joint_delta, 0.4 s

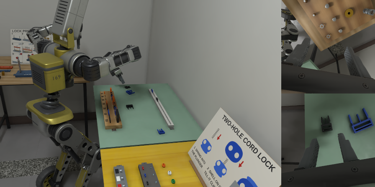R joints 97 4 -113 90 -110 78 -64, 489 -2 65, 43 -19 -88, -41 -91 -1, 40. L joints 90 78 -69 103 -85 110 -54, 381 410 223, 0 0 -100, 98 17 0, 70. Torso joints 331. Base. Camera -660 -1143 790, 69 57 -45, 66 -74 7

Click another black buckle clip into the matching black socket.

R499487493490488505506500 B500500500
